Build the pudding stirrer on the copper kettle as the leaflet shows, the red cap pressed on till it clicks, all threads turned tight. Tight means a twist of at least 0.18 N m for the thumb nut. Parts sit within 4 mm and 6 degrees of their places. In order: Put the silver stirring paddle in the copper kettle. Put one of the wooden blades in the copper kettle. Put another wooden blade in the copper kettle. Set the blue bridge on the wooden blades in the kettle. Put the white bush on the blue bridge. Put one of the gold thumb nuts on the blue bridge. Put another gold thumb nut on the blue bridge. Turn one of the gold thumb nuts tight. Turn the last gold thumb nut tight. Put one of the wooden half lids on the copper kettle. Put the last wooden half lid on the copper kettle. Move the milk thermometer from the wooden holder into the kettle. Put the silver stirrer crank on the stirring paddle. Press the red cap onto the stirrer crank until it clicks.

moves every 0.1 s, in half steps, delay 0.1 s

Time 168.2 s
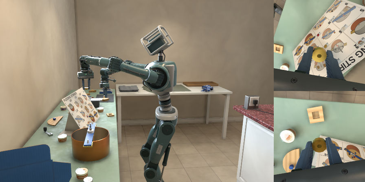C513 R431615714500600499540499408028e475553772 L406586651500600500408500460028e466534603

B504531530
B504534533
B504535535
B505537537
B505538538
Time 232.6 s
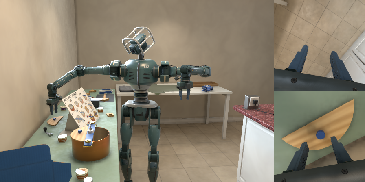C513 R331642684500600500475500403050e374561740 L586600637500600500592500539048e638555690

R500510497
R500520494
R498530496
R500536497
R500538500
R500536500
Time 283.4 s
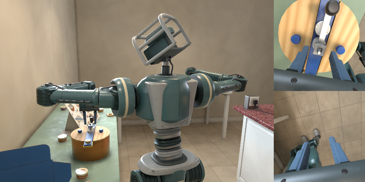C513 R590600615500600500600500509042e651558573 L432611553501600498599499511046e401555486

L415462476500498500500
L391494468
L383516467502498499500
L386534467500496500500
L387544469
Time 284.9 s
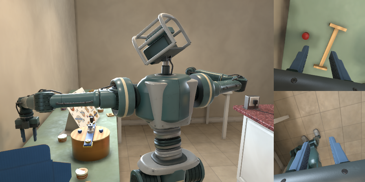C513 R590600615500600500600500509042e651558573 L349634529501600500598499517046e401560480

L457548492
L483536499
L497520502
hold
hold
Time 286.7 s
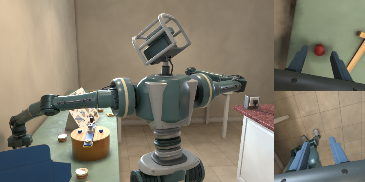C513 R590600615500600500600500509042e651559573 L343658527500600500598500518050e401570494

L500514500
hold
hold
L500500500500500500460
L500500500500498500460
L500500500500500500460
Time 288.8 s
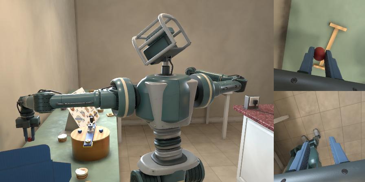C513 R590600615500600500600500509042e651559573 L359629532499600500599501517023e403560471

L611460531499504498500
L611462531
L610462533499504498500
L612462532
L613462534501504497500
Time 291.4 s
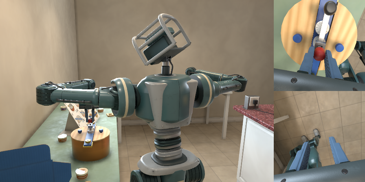C513 R590600615500600500600500509042e651558573 L433614553501600499600499509023e401555486

L500514500
L500510500
hold
hold
hold
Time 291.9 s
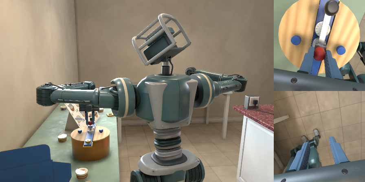C513 R590600615500600500600500509042e651558573 L433616553501600499600499509023e401555486

L500506500
L500514500
L500520500
L500524500
L499532498
L499538498
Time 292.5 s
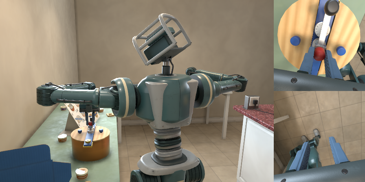C513 R591600614500600500600500509042e651558573 L433617554500600500600500509024e401556486

L499534498
hold
hold
L499520498
L499508498
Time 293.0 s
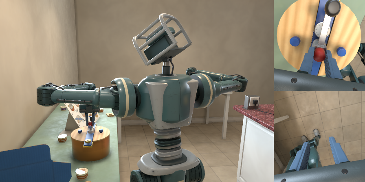C513 R591600614500600500600500509042e651558573 L433617554500600500600500509023e401556486

L499496498
L499486498
L500484500
hold
L502494499
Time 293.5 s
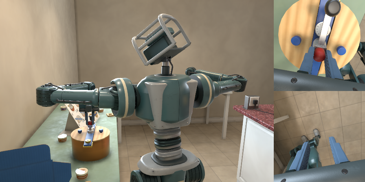C513 R590600615500600500600500509042e651558573 L433616554501600499600499509023e401556486

hold
hold
L500500500
L501506502
L501510502
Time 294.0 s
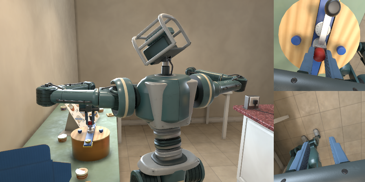C513 R590600615500600500600500509042e651558573 L433616554501600499600499509023e401556486

L502508499
hold
L500498500
L500498500
hold
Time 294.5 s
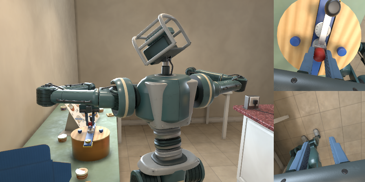C513 R590600615500600500600500509042e651558573 L433617554501600499600499509023e401556486

L502502499500500500521
hold
L500502500
hold
hold
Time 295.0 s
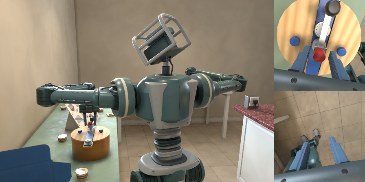C513 R590600615500600500600500509042e651558573 L433618554501600499600499509044e400556486

hold
L500498500
L500488500
L500472500
L500448500
L492432498
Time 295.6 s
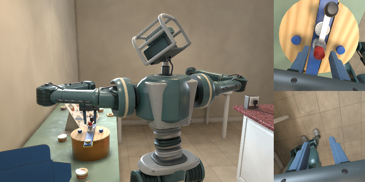C513 R590600615500600500600500509042e651558573 L433612554501600499600499509044e401555486

L458436494
L420454488
L394474483
L386486483
L395494485501500502500
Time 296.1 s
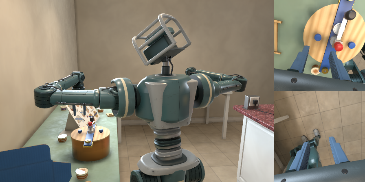C513 R590600615500600500600500509042e651558573 L413601551501600499600499509044e402556478

L409496488
L434496490
L461498495
L482500498
hold
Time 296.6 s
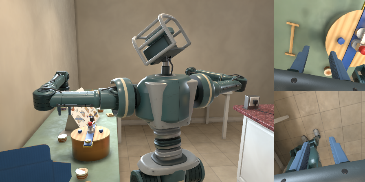C513 R590600615500600500600500509042e651558573 L397600549500600500600500509044e402557475

hold
hold
hold
hold
L501500502
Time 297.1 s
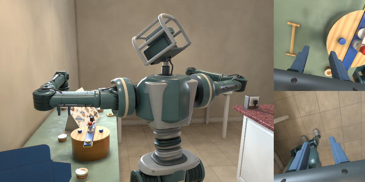C513 R590600615500600500600500509042e651558573 L397600549500600500600500509044e402557475

hold
hold
hold
hold
hold
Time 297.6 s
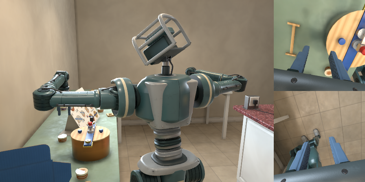C513 R590600615500600500600500509042e651558573 L397600549500600500600500509044e402557475

done
